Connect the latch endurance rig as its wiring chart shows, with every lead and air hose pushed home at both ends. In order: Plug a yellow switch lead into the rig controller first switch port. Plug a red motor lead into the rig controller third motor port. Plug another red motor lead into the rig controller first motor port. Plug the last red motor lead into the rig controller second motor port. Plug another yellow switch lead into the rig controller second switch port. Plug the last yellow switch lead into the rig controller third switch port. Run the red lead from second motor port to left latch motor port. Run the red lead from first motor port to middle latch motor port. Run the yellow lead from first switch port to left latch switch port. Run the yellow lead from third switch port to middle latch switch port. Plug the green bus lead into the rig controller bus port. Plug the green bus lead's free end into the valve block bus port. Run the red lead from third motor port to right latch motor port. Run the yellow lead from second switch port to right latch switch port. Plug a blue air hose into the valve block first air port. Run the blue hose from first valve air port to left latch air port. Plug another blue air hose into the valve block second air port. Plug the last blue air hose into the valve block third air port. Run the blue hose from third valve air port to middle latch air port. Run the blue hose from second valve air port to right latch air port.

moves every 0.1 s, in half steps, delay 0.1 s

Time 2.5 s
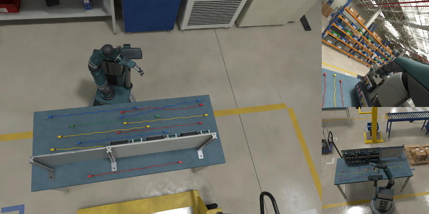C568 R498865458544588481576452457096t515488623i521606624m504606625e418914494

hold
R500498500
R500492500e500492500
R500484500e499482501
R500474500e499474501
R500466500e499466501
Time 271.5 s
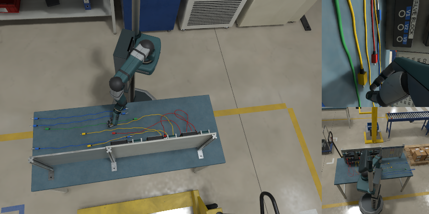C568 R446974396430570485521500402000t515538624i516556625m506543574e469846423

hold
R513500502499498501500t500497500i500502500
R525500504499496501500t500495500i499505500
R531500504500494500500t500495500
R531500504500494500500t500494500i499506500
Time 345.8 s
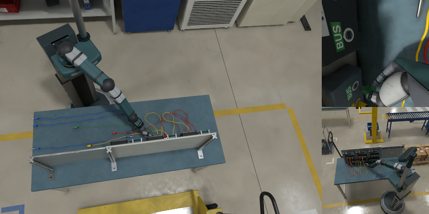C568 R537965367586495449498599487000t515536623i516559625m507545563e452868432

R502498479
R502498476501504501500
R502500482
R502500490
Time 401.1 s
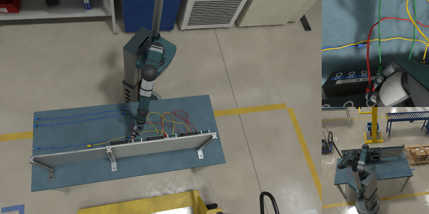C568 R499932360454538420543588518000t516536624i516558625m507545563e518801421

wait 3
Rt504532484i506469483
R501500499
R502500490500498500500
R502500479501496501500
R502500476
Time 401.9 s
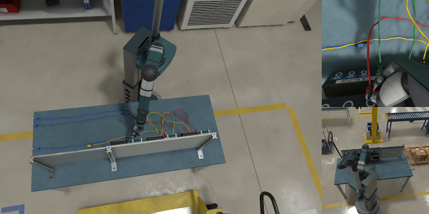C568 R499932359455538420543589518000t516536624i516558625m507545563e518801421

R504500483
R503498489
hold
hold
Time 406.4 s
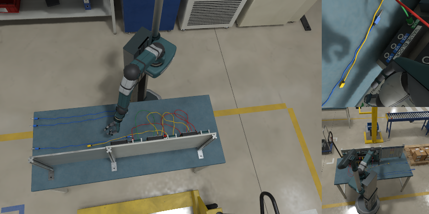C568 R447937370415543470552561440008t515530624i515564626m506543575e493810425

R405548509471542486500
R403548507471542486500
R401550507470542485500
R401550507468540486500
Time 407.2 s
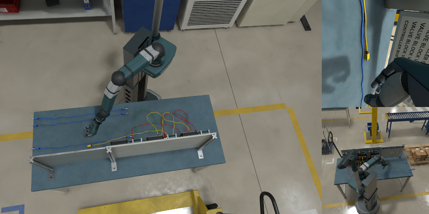C568 R405959375417556500511516402008t515530624i515564626m506543575e473841431

R428536507473524492500
R459522503483514496500
hold
hold
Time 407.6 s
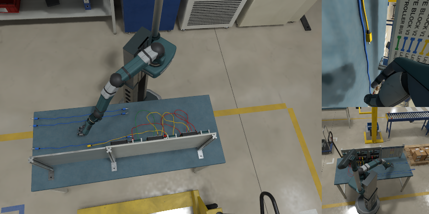C568 R392966376420560503497500400008t515530624i515564626m506543575e469856435

hold
R500500500
hold
B498500504
B491500516
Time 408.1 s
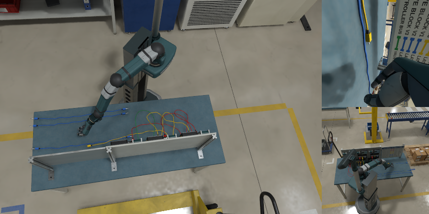C568 R392966376420560502497500400008t515530624i515564626m506543575e469857435

B480499534
R500500500 B471499550
B464498560
B461498566
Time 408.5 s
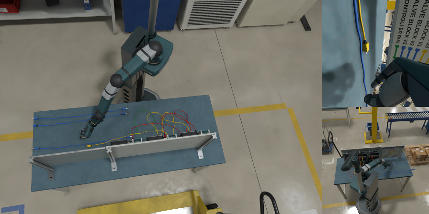C568 R398965369420560495506500400008t515530624i515564626m506543575e468857435

R501500499 B461498567
B464498561
B469498553
R500500500 B478499537
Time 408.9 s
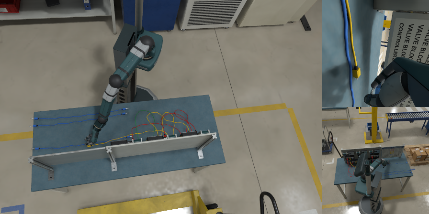C568 R411965355423560480525500403008t515530624i515564626m506543575e467857433

B488500519
R500500500
hold
hold
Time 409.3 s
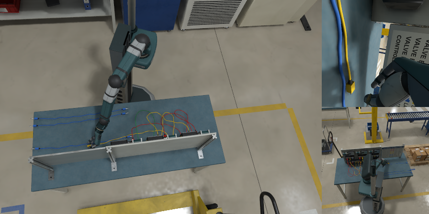C568 R415966351424560475532500405008t515530624i515564626m506543575e467857433

hold
hold
R497500503
R496500504500502500500
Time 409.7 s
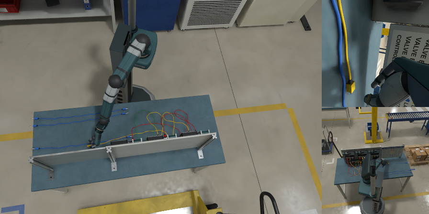C568 R415966351424560475532500405008t515530624i515564626m506543575e467857433

hold
hold
hold
Rt500506500i501495500
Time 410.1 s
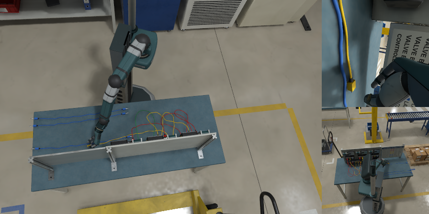C568 R415966351424560475531500405008t515530624i515564626m506543575e466857433

hold
Ri501494500
Rt500503499i500496499
Rt501513495i502486495m500500497
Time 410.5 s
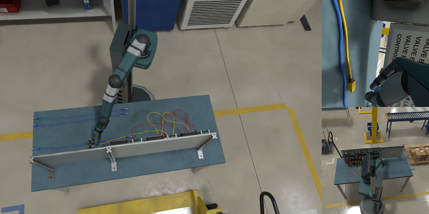C568 R415966351424560475531500405000t515536624i516558626m506543575e466857433

Rt500504499i500495499m500500499
Rt501511496i502490496m500500498
Rt500503499i500497499m500500497
R496502498t499495501i499504501m500500501
R476510495504502502500t500498501i500501501m500500501
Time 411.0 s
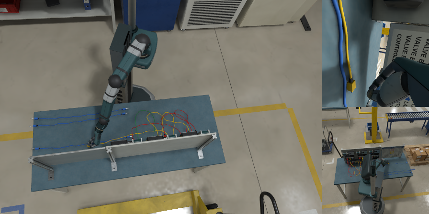C568 R415966351424560475531500405000t516541623i517552624m506543572e466857433

R458522490507502502500m500500499
R461534490507502502500t501508498i501492497
R475540493t500498501i500502501m500500502
R490528498501500501500t499498501i499504501
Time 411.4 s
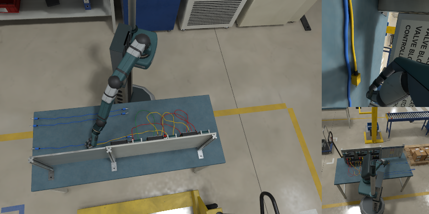C568 R408970350423560478530504405000t516540623i517552624m506544571e465865436

Rt500498501
hold
hold
R501500499496502498500t500494500i499506500
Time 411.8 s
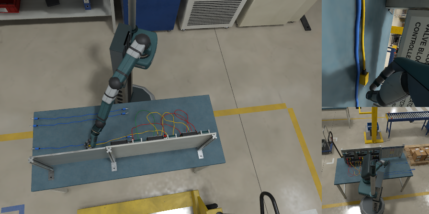C568 R407974350423560479530505405000t515538624i516556625m506543574e466871437

R501502499492504497500t500490500i499510500
R501512499
R500518500
R507520502
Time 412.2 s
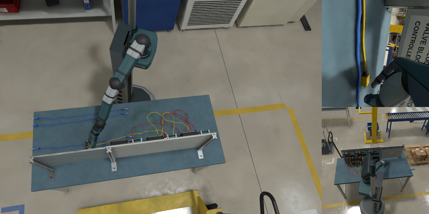C568 R407975349423560478528501404010t515529624i515565625m506544574e466873438

R514516503
R522510507497498500500
R527504508500498500500
R529502508500496500500
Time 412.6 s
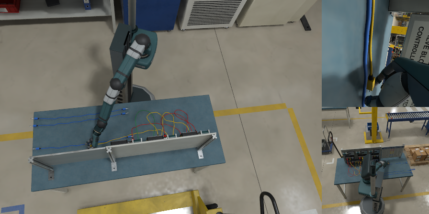C568 R410978350424560477529500404012t513528624i515566625m506544574e467875438

R527502505t503500500
R517502504
Rt504500500
hold
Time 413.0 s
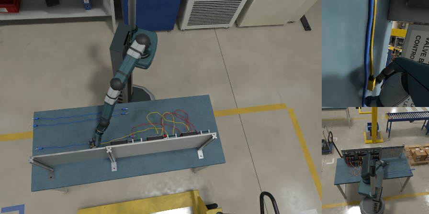C568 R414978351424560475531500405012t513528624i515566625m506544574e468872436

Rt503505500i500495500
hold
Rt502505500i500495500
R501500499500500500500t502505500i501495500
Rt501504500i500495500
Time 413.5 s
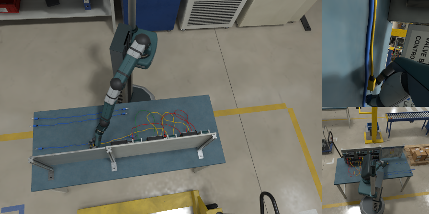C568 R414978351424560475531500405006t514531624i515561625m506544574e468872436

Rt501504500i501495500
Rt501504500i501495500
Rt500504500i501494500
Rt500502500
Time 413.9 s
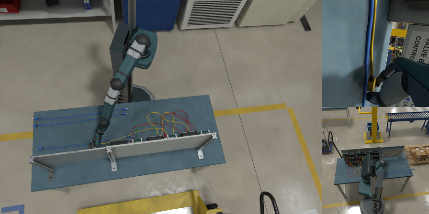C568 R415978351424560475531500405000t515536624i516556626m506544574e468872436

Rt501508497i502491496m500500499
Rt502517493i503482491m500500497
Rt503525489i504477488
R500496503i504480490m500500497
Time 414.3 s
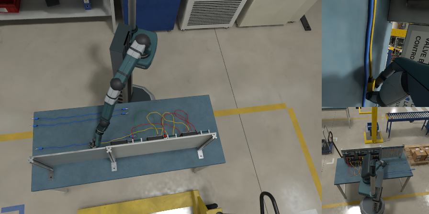C568 R415978351424560475531500405000t515538624i517551625m506544573e468872436

R498480510i504482490m500500497
R496458517500502500500t505521490i504480489m500500497
R496448528t503499502i500503502m500500504
R494450532500504500500t503500502i499503502
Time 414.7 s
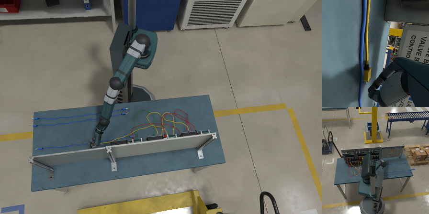C568 R414974353424560476530500405000t512542622i517548623m507544569e467865435

R493468522
Rt503506498i500495498
Rt503504499i501496499m500500497
R499500501
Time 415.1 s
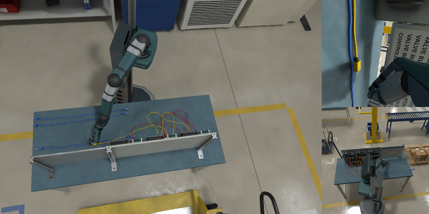C568 R414967357423560477529500404000t513541624i517551625m507544574e465855434

Rm500500497
R504500502m500500498
R524498497499498499500t503501499i500499499m500500499
R547494492496494498500t502497500i499505500m500500502
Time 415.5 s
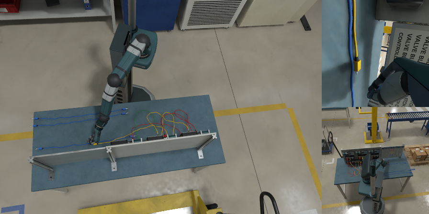C568 R414967357423560477529500404000t513540624i517551625m507544570e465855434

R557492491496494498500t502489500i498513500m500500504
R553494492496494498500
R531496496
hold
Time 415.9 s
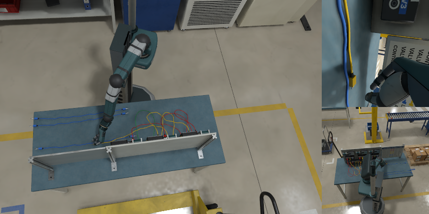C568 R424965356425560472533497406005t515532624i516561625m507544573e469852432

R501500499
R501500499500500500500
R499500499t500504500i500496500
R487504495t501509498i501492498m500500499
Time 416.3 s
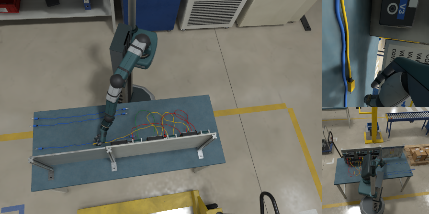C568 R426965355426560471534496406009t515529624i515563625m507544574e470852431

R476506492501502501500t500504500i500496500m499500500
R472508490t500502501i501497501m500500501
R472510488503502500500t499500501i500499501m500500501
R475516488503502500500t499503500i500498500
